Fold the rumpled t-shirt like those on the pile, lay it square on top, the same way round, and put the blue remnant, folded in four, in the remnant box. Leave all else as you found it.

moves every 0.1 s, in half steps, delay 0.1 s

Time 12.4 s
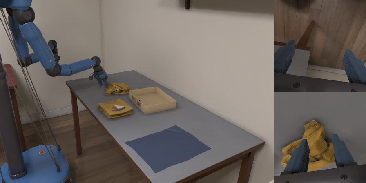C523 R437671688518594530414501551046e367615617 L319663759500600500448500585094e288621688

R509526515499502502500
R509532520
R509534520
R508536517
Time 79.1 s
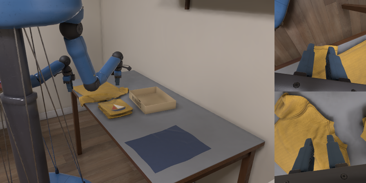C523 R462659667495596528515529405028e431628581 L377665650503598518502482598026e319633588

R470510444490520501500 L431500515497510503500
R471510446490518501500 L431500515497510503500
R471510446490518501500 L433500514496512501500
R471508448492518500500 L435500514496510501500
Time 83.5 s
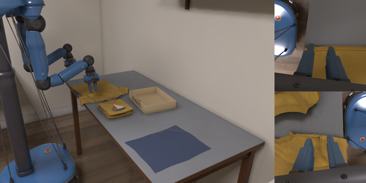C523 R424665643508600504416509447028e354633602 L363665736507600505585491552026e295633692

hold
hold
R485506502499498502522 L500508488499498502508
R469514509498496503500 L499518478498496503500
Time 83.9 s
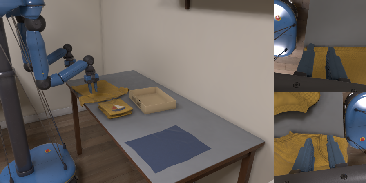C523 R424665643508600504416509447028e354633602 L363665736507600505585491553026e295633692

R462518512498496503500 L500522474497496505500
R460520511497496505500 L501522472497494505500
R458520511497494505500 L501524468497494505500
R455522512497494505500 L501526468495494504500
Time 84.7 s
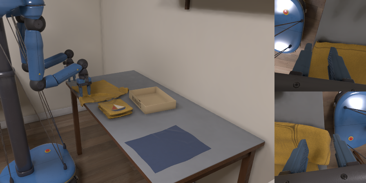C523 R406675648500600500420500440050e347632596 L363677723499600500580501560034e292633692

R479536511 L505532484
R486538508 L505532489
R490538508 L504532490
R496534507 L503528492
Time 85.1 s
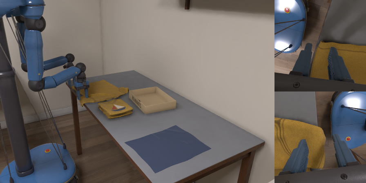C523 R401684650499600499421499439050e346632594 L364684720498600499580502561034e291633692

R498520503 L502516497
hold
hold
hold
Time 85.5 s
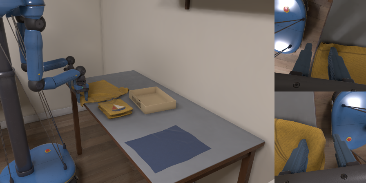C523 R401687651499600499421499439050e346632594 L365687719499600499580502561034e291633692

hold
R500500500
R500502500 L500502500
hold
R500502500 L498502499
R500504500 L498502499
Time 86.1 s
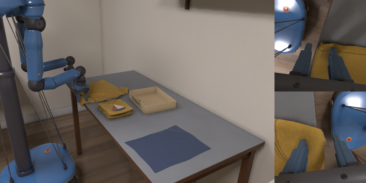C523 R401688651499600499421499439050e346632594 L365688719499600499580502561034e291633691

R500504500 L500502500
R500504500 L500502500
L500504500
R500504500499500502500
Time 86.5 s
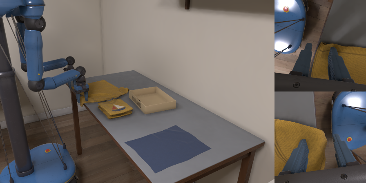C523 R401688651499600499421499439050e346632594 L364688719499600499580501561034e291633691

hold
hold
hold
R503504502500500500460 L503502502499500502466
R509504508500500500460 L510502506
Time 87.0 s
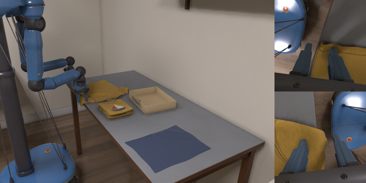C523 R401688651499600499421499439050e346632594 L364688719499600499580501561034e291633692

R514504511499500502460 L514502511
R518504513 L514502511
R516504512499500502460 L511502509
R510504506499500502490
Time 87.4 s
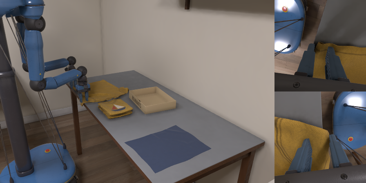C523 R404688653499600499421499439022e349633597 L367688721498600499580502561010e294633693

R503504502499500502493 L500502500
R500504500500500500495
L500504500
hold
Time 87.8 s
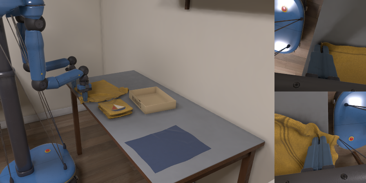C523 R405688654499600499421499439005e350633598 L367688721498600499580502561003e294633693

hold
hold
hold
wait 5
R503492499 L500496500
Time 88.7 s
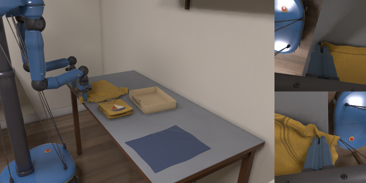C523 R405688654499600499421499439002e350633598 L367688721498600499580502561003e294633693

R502480501 L502490501499498497500
R505474503 L503486502
R508470505501500498500 L503482502
R512468507 L507480504
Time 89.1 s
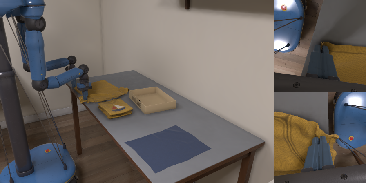C523 R406684655499600499421499439002e351633599 L368686722499600499579501561003e294633693

R514466511501500498500 L507482507
R519466514 L511482509499500502500
R524466518 L512482510
R529468521 L516482512499500502500
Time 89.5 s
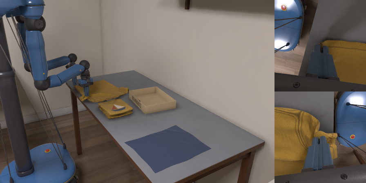C523 R410676657500600500420500439002e355633603 L370682723499600498579502561003e298633694

R534470524 L519482514498500503500
R538474526499500502500 L520486517497500505500
R541480528 L522488518497500505500
R546484531496500502500 L523490519497500505500
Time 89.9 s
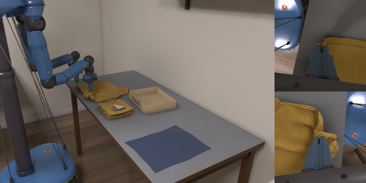C523 R418670663499600500421499439002e364632611 L374678727496600497579505561003e305633697

R547488534495500504500 L523492519496500507500
R547496534497500505500 L525496520495500508500
R545502533496500507500 L525500520493500507500
R545506530495500508500 L524504518492500509500
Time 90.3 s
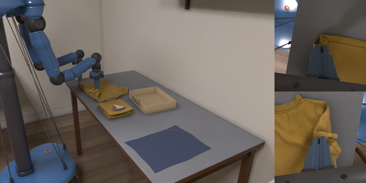C523 R428669670495600497421494439002e375629621 L379677731491599493579512561003e315631702

R543512529493500507500 L523506517492500509500
R540518527493500507500 L521508516494500510500
R534522524495500508500 L516512515493500512500
R529526521494500510500 L516514512491500511500
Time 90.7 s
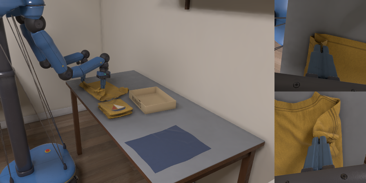C523 R438672677489599491421485440002e386623630 L384679735483598487577522560003e324628708

R526528519492500509500 L514516511491500511500
R521528516492500509500 L511516509491500511500
R516530512492500509500 L508516505491500511500
R512530507494500510500 L507516504493500512500
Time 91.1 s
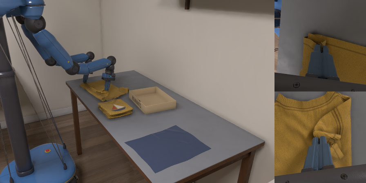C523 R443679681481597485423475441002e395616638 L387683737474594480575533558003e332624712

R508528505494500510500 L504514505493500512500
R505526503493500507500 L502512501492500509500
R502522501494500506500 L500512500493500507500
R498512499497500505500 L500508500497500505500
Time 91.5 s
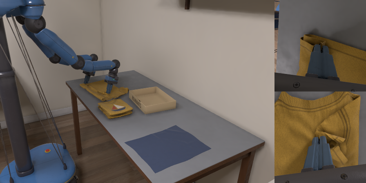C523 R445685682474594480425467443002e402608644 L388686738467591474572542555003e339620716

hold
hold
hold
hold
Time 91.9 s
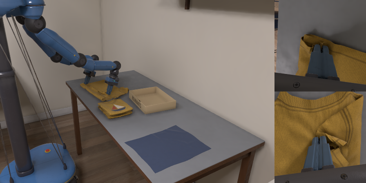C523 R445686682472594479425465443002e403607644 L388687738466590473571544555003e339620716

hold
R502498504500500500518 L501498503500500500517
R506498506 L504498505
R507496504 L507496504
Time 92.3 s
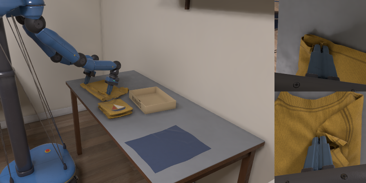C523 R445686682472594479425465443005e404606645 L389686738466590473571544555003e340619717

R505496503 L505496503
L503496502
R502496501 L503496502
R506488506503500495500 L506488506503500495500
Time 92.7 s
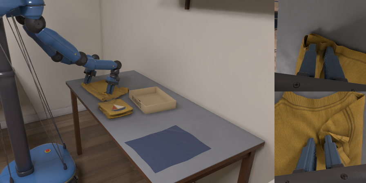C523 R446685683472594479425465443020e405605646 L390686739465590473571544555020e341619717

R511478509505500492500 L511480509505500492500
R511476509506500490500 L512476510509500489500
R512474510509500489500 L516474512510500488500
R515476514510500488500 L521476516510500488500
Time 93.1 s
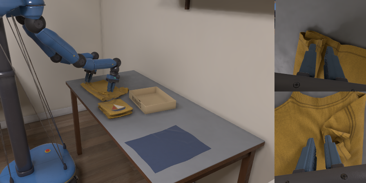C523 R449680685480597484423474442020e401609643 L393681741473594479575534557020e338620716

R520478517510500488500 L528480520510500488500
R522482521510500488500 L532484525511500486500
R527486524509500486500 L535486527512500484500
R530488528509500486500 L535488527511500486500
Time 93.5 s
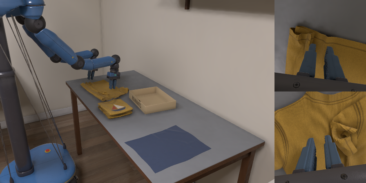C523 R454676690489599491421486440020e400610642 L400677747484598487577521560020e339620716

R531488529511500486500 L537490528511500486500
R530490528511500486500 L537490528511500486500
R529492525510500488500 L535490527511500486500
R527492524509500489500 L533490526511500486500
